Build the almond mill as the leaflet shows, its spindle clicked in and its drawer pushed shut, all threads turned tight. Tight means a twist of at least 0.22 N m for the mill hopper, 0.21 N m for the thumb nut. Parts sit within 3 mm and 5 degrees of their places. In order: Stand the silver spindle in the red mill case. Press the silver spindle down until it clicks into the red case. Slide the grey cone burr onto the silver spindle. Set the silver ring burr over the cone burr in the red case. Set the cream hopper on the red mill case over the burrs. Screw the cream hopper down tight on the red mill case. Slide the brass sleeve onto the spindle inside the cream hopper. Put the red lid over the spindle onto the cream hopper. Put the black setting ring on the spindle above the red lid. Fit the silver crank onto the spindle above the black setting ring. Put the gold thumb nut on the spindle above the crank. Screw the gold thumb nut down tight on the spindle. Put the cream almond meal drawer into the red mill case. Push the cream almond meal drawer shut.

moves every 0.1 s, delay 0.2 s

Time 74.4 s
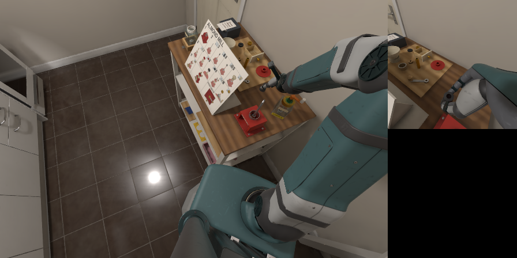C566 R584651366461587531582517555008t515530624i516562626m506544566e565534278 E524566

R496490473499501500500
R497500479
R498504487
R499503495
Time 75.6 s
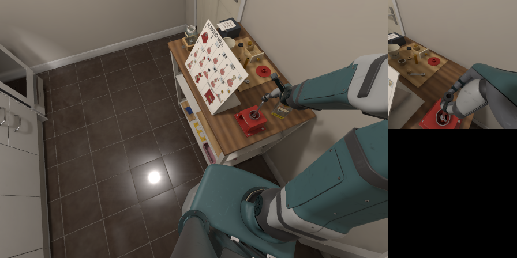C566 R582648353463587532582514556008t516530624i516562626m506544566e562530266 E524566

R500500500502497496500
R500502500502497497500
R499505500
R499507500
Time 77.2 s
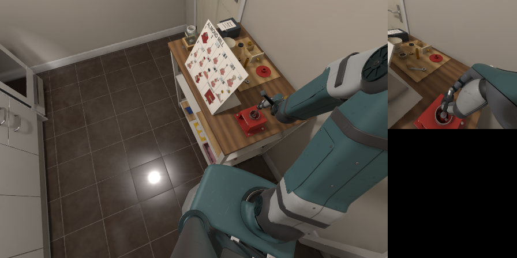C566 R581668353466588533580508560008t514530624i516562626m506544566e568538285 E524566

R500526500
R500521499
R500517499
R500514500
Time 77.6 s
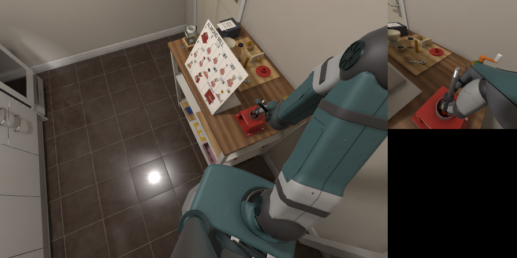C566 R581679353466588533580508560008t515530624i516563626m506544566e572547296 E524566

R500511500
R500506500
hold
hold
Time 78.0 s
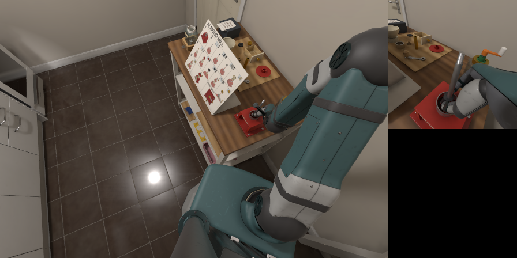C566 R581684353466588533580508560008t515530624i516563626m506544566e573550300 E524566

Rt501503500i500496499
Rt500501500i500499500
Rt500499500i500501500
R500500500t500497500i500503500
Rt500495500i500505500
Rt500491500i500510500m500500502
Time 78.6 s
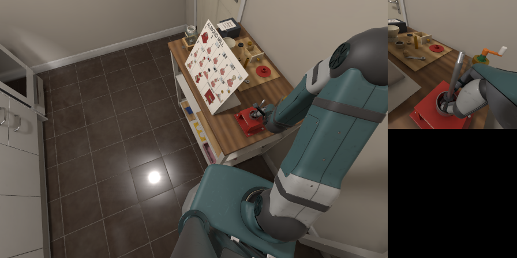C566 R581684353466588533580508560010t515528624i515564626m506544566e573550300 E524566

Rt500494500i500508500m500501504
Ri500504500
Rm500500506
hold
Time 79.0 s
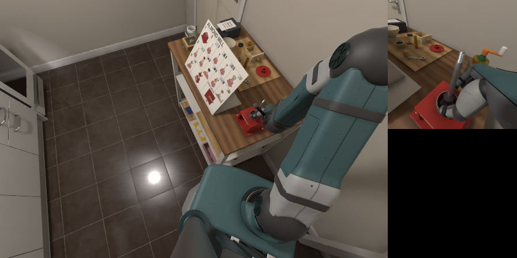C566 R581684353466588533580508560022t515521624i515573626m506544569e573550300 E524566

Rm500500502
Rm500500501
R500498499
R502494498
R504490495500501500500
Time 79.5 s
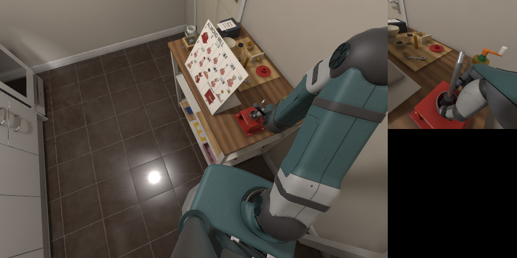C566 R581684353466588533580508560022t515521624i515572626m506544573e573550300 E524566

R507487490500503500500
R511484485500504500500
R514484482500505500500
R513485482500505500500
